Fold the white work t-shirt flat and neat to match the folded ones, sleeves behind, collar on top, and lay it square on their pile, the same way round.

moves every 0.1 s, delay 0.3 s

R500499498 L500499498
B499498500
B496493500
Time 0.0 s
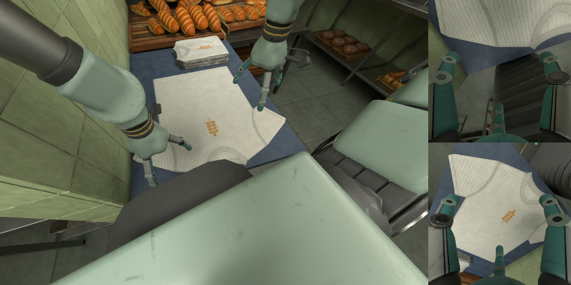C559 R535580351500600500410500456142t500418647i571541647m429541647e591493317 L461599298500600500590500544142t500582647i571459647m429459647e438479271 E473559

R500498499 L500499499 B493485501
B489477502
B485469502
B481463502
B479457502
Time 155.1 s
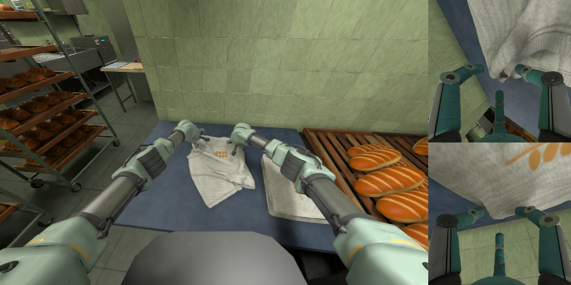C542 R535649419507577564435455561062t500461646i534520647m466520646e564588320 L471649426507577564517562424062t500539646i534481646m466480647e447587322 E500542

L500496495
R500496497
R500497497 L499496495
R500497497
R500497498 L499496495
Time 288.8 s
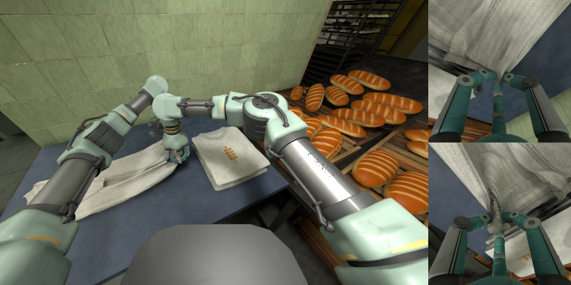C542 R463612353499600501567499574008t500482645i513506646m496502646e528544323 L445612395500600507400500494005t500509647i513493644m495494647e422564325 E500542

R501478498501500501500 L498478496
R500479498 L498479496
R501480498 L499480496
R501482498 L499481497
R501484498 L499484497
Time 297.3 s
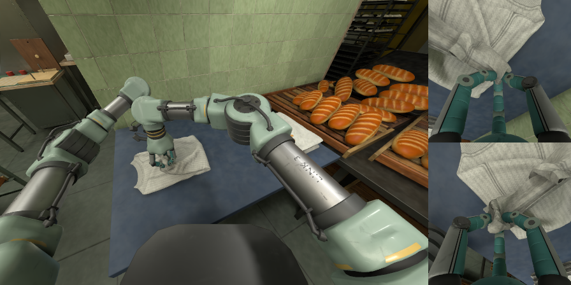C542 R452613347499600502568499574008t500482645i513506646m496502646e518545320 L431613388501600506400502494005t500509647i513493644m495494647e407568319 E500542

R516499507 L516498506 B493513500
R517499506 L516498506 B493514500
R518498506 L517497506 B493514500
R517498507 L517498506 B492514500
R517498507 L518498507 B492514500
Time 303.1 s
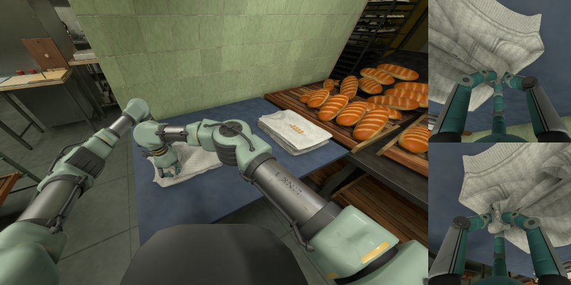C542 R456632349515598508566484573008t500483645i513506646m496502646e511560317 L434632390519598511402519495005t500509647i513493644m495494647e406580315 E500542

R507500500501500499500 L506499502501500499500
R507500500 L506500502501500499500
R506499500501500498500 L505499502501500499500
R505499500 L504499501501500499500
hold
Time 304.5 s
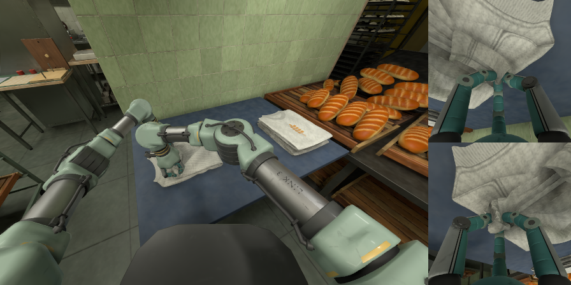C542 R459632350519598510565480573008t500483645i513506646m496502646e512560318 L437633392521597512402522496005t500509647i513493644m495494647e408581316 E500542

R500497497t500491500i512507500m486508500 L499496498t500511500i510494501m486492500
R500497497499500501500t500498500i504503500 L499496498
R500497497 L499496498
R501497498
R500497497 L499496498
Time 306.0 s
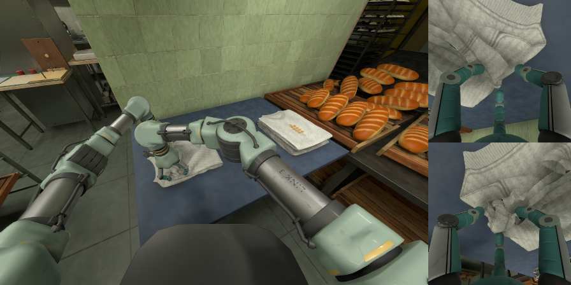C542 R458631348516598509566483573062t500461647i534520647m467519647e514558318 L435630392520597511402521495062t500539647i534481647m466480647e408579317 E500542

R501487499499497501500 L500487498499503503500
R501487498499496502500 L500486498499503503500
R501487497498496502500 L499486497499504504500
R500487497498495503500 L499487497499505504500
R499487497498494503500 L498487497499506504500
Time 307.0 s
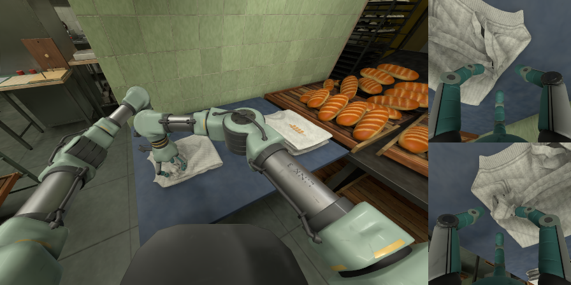C542 R456621347509599505557490581062t500461647i534520647m467519647e517553320 L433621391512599507401511507062t500539647i534481647m466480647e409572319 E500542

R494491494497486505500 L492491491497513506500
R494492494498487504500 L493491492497513506500
R495494495499490503500 L495494493498510505500
L498496495
hold
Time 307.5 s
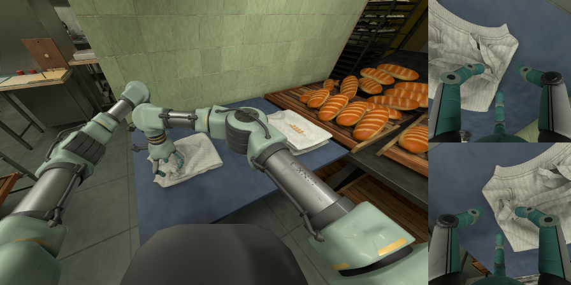C542 R453617345502600502539498592062t500461647i534520647m467519647e519554321 L429617388503600502404503527062t500539647i534481647m466480647e409569320 E500542

R501498499500500501500
hold
L501498498500500500500
R505499501 L505498499
R510499504 L510498500
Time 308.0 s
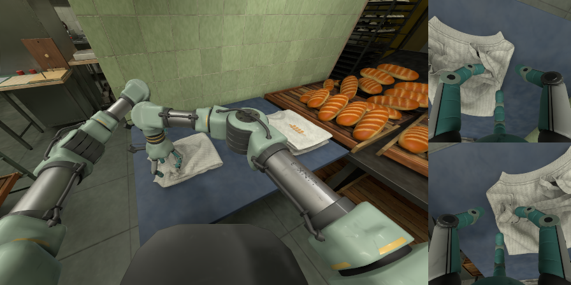C542 R451616344500600501533499594062t500461647i534520647m467519647e519554320 L428616387500600500406500533062t500539647i534481647m466480647e409569320 E500542

R516499508 L516499502
R520500510 L520500503
R522501512 L521502503
R523502512 L523503503
R524502513 L523504503
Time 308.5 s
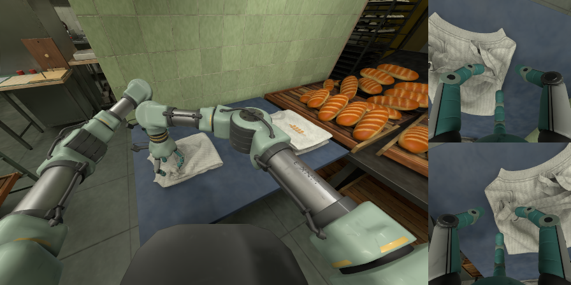C542 R454616346500600501533499594062t500461647i534520647m467519647e522554322 L431616388500600500406500534062t500539647i534481647m466480647e411569320 E500542

R524503513 L524505504
R526505514 L524506504
R527507514 L526507505
R528509515 L526509505
R527511516 L526511505
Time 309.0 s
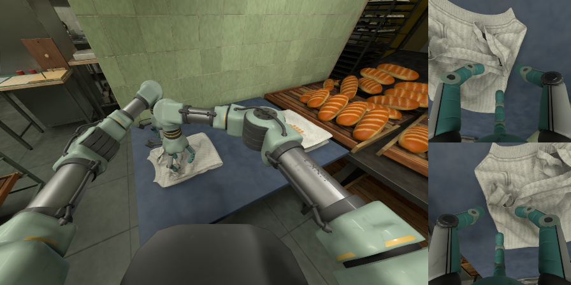C542 R464618352499600501533499594062t500461647i534520647m467519647e530555324 L440619390500600500406500533062t500539647i534481647m466480647e419569323 E500542

R524513514 L522513504
R519515511 L517514503
R512517507 L510515500
R505518503 L506516498
R502519500 L502517496
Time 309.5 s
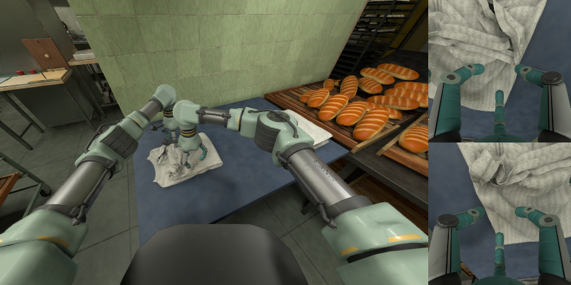C542 R476623359499600501533499594062t500461647i534520647m467519647e539559326 L452624393500600500406500534062t500539647i534481647m466480647e431570326 E500542

R500519499 L501516496
R499516498 L499512496
R496509496500500500500 L496506495
R493502495 L493502494
R490500494 L491499493
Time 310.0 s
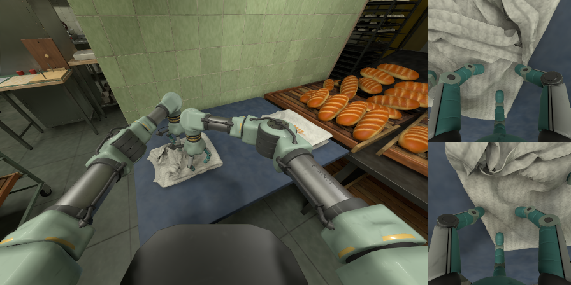C542 R479632361500600501533499594062t500461647i534520647m467519647e540565326 L454632394500600500406500533062t500539647i534481647m466480647e435573325 E500542

R489499493 L490499492
R488500492 L489499492
R488499492 L489500492
R488500492 L488500492
R487499491t500499500 L488499492i500500499
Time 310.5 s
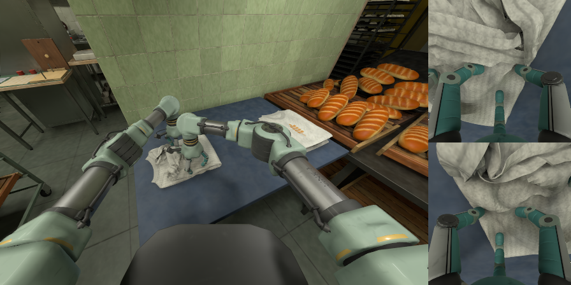C542 R475635360500600501533499594062t500461647i534520647m466519647e536567325 L450635392500600500406500534062t500539647i534480647m466480647e429576324 E500542

R486500491 L487499492
R486499491 L488499493
R487499491i500499500 L488499493
R486499490 L488499493
R486499490 L487499493
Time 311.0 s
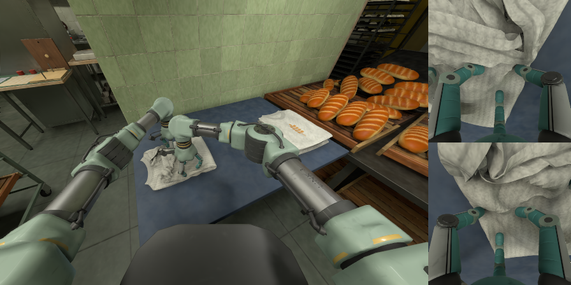C542 R468635356500600501533499594062t500461647i534520647m466519647e530567324 L445635390500600500406500533062t500539647i533480646m466480647e422578322 E500542

R486499490 L488499493i501500501
R487499491 L488498493
R488499491 L488499493
R489499491t500499500 L488499494
R489499491 L489499494i500501500
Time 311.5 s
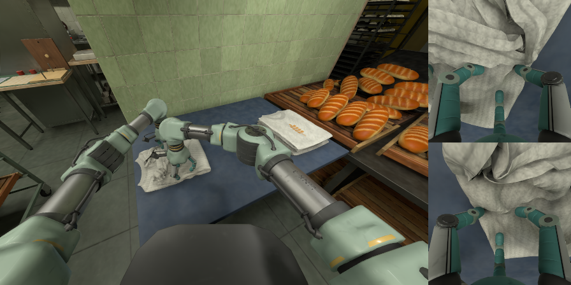C542 R462635353500600501533499594062t500461647i534520647m466520647e526567322 L439635388500600500406500533062t500539647i534480646m466480647e417579320 E500542

R489499492t500499500 L490499494m500501499
R490499493500500501500t500500499 L490499494
R491499493 L490499495
R492499493499500501500 L491499495t500501500
R493499493 L492499496
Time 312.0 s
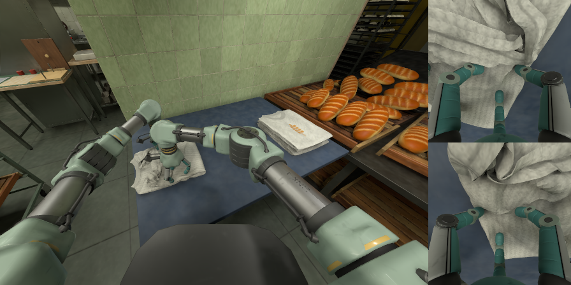C542 R456635350500600501533499594062t500461647i534520647m466520647e521567321 L434635386500600500406500534062t500539647i534480647m466480647e412580318 E500542

R495499494 L494499496
R498499496500500501500 Lm500501501
Rt500500501
Ri500499500
hold
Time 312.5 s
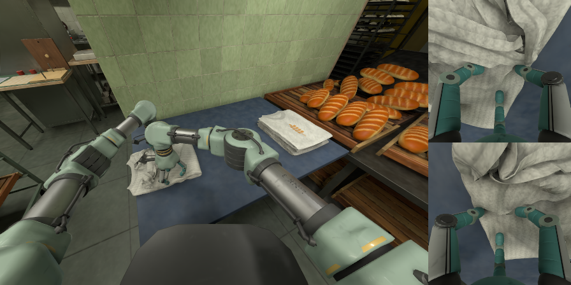C542 R452635347499600500533501594062t500461646i534520647m466520647e517568319 L429636384500600500406500533062t500539647i534480647m466480646e408581317 E500542

Ri500499499 Lm499501500
hold
hold
Ri500499500m499499499
hold
hold
Rm499500500 Li500502500m499500500
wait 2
Rm500500501 Lm500499500
Ri499500501
hold
Li499501501
hold
Lm500501500
Rt500499500
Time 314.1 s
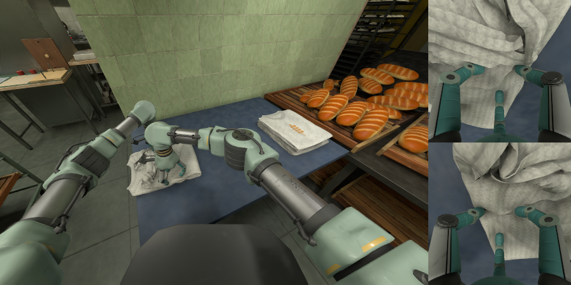C542 R452635347498600500533501594062t500461647i534520647m466519647e518568319 L429635384500600500406500533062t500539647i534481647m466480647e408581317 E500542

Lt500500501
Ri499499499
Li500500499
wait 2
R501500499 Lt500500499
R501501499501500499500m500501500
R500502499 Lt500501499
R500502498
R501503499500500499500
R501503499i501500500
Ri501500501 L498499498
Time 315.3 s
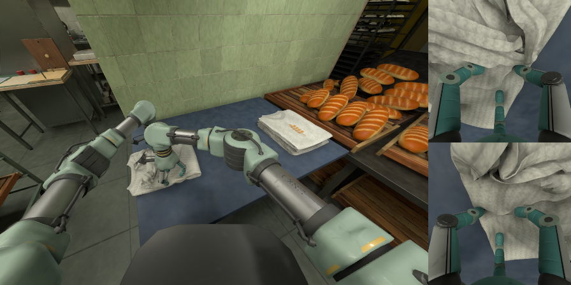C542 R452636347499600500533500594062t500461647i533519646m466520647e517568319 L429635384500600500406500533062t500539646i534480646m466480647e408581317 E500542

L496499497
L493499496
Ri501501501 L492499495t500500501
L491499494
L491499494
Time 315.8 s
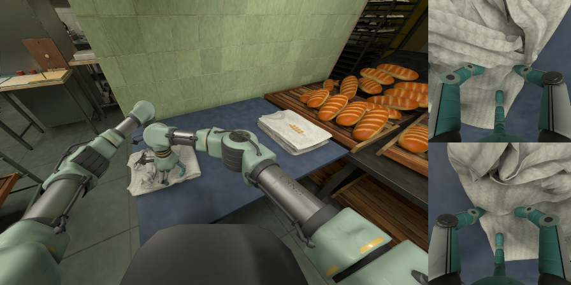C542 R452636347500600501533499594062t500461646i533519646m466520646e516568319 L428635384500600500406500533062t500539646i534480646m466480647e407581316 E500542

Ri502501501 L490499493t500501500i501501501
L490499493
L489499493
Rm500500501 L489499493i501502500
L488499493
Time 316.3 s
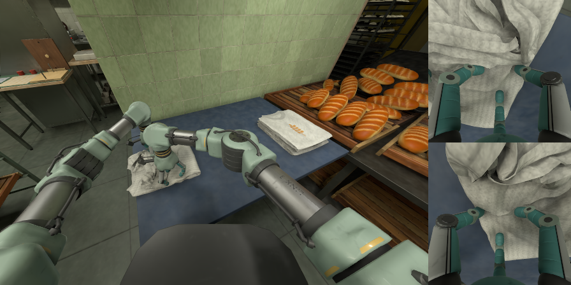C542 R451636347500600501533499594062t500461646i533519646m466520646e516568319 L424635382500600500406500533062t500539647i534480647m466480647e403581314 E500542

Rt500500501m499500501 L489499493
Ri502502501 L489499494
Rm499500500 L490499494
L491499494
Rt500499500 L492499494
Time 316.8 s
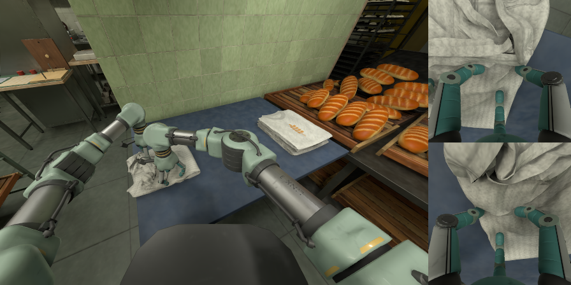C542 R451636347500600501533499594062t500461647i534519647m467520647e516568319 L418636379500600500406500533062t500539647i534481647m466480647e398582311 E500542

L493499495
L494499496i500501500
Rt500499499m498500500
Lm501501500
hold
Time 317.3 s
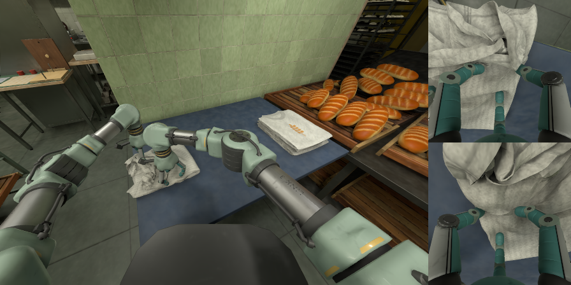C542 R451636347500600501533499594062t500461647i534519647m467520647e516568319 L414636377500600500406500533063t500539647i534481647m466480647e395582309 E500542

hold
Ri501503500
hold
Rt500499501 Lm502502500
Ri500502501
Rm498499501 Li500501499m502502499
hold
Lm501502499
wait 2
L503499500
R502501498 L505499501m501502500
L507499502i500501501
Rm497500500 L509499503i500501501
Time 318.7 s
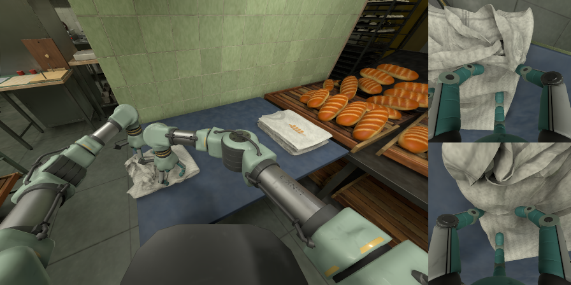C542 R451636347500600501533499594062t500461647i534519647m466519647e516568319 L414636377500600500406500533062t500539647i534480646m467481646e395582309 E500542

R502500499 L511499504m500501501
Ri500502500 L512499504t500499500m499500501
L512499504i499500500
R502500499 L511498504m498499500
R502499499t500499500m499500501 L511498504i499499500
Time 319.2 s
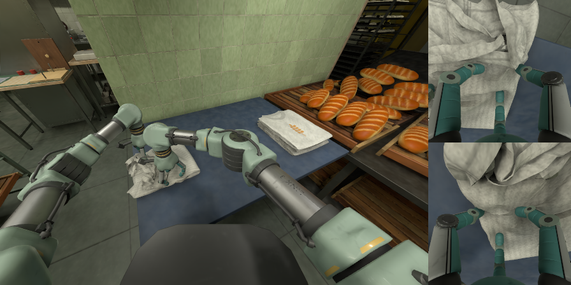C542 R452636347500600501533499594063t500461647i534520647m465519647e516568319 L417636379500600500406500533061t500540647i534482647m468482646e398582311 E500542

L510499504m498498500
L509499503m498498501
R502499499 L509499502i499498500m498498501
R504499499 L509499501
R507499500i501501501m500501500 L509499501m498499500
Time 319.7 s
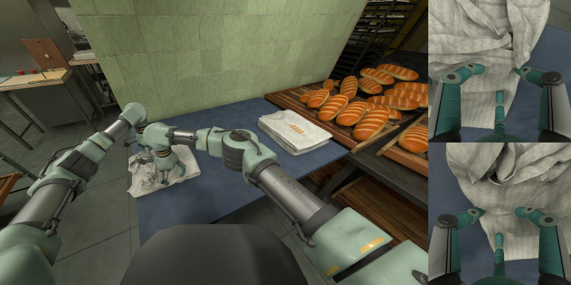C542 R452636347500600501533500594063t500461647i533520646m465519647e516568319 L421636381500600500406500533061t500539647i534482647m467482646e401581313 E500542

R510499501i501500501 L510499501
R512499501 L511499501i500498500
R513499501 L512499500m498499500
R513500500t500501500m500501499 L513498499
R513500499 L513498498i500498500
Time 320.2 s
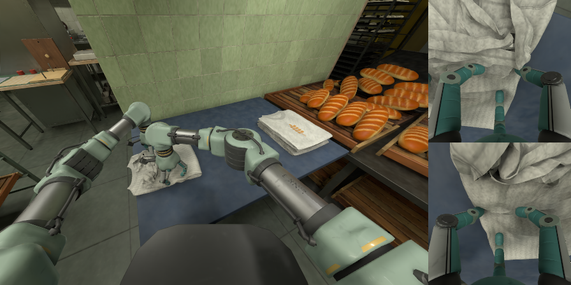C542 R454636348500600501533500594063t500460647i534520647m466519647e519568320 L426636382500600500406500534061t500539647i533481647m466481647e405581315 E500542

R513499497 L513499497
R513499497i499499500 L512499496
R512499496 L512499496m499499500
R512500495 L511499494i501498500
R511500493m499500501 L511499493m500499500
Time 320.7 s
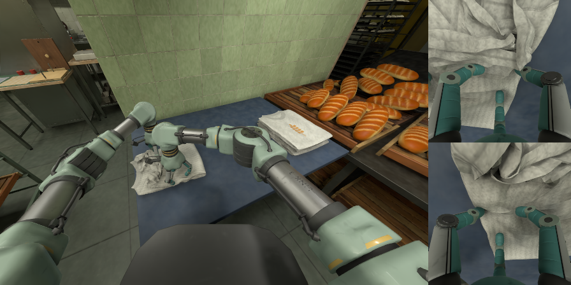C542 R459636347500600501533499594063t500461647i535520647m466520646e525568322 L431636382500600500406500533062t500539647i533481646m465480647e407582315 E500542

R512500491i499499499 L511499491
R512499489 L512499489i501498501
R512499488 L512499488
R511500487 L512498487
R510500487 L511498487m501500501
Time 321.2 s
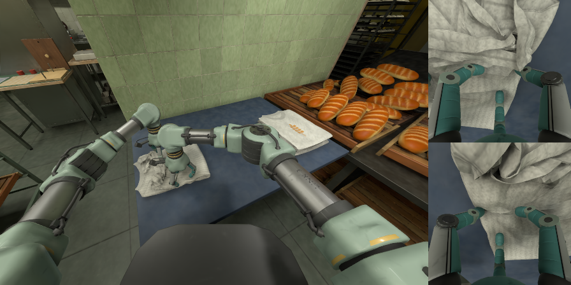C542 R463636345500600501533499594062t500461647i534520647m466520647e530567324 L435636380500600500406500534062t500539647i533480646m465480646e406582315 E500542

R510500486 L510499487i501499500
R510499486 L509499487
R509499487 L508499487
R508499488e508504501 L508499487i502499500
R508500488 L507499487m500499500
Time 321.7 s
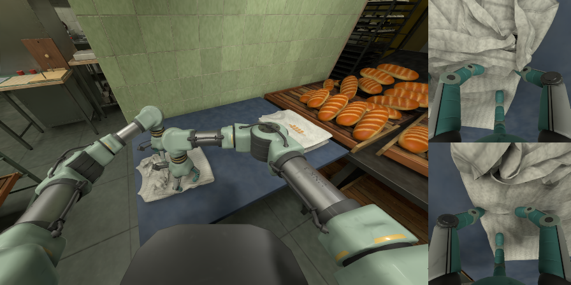C542 R468636339500600501533499594062t500461647i534520646m466520647e536566325 L440636374500600500406500533062t500539647i533480647m466480647e404583314 E500542

R508500488i500499501 L507499488
R507499489 L507499488
R506499489 L507499489
R506500489i499499500 L506499489m500499499
R506500490 L505499490
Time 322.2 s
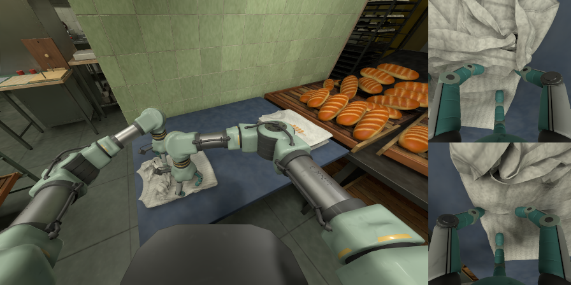C542 R471636334500600501533499594062t500461647i534520647m466520647e541566326 L443635368500600500406500533062t500539647i534480646m466480647e401583312 E500542

R505500491 L505499491i501499501
L504499494
hold
hold
Lm499500500
